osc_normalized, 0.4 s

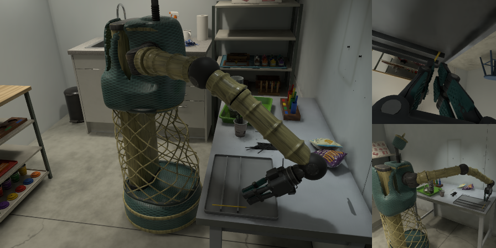R 727 -655 74, -79 -20 -58, 25 -97 0, 11. Base. Camera 874 -1502 778, -37 82 -45, 92 39 -4

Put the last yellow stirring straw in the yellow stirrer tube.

[-0.074, -0.021, -0.113, 0.000, 0.000, 0.000, 0.80, 0.000, 0.000, 0.000]
